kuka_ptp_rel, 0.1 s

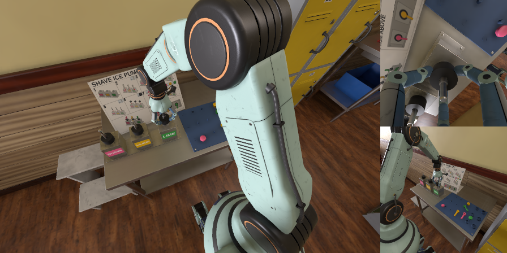R joints -18 25 100 -4 48 -164, 468 150 148, 0 0 -100, -100 -6 0, 43, tips 0 -30 146, 26 15 146, -25 14 146. Torso joints 274. Base. Head -21 57. Camera 38 185 703, 51 -20 -84, -36 -93 0

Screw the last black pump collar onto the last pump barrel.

PTP_REL {A1 0.00, A2 0.26, A3 0.11, A4 -0.02, A5 -0.37, A6 0.03}
GRIP(28.1)
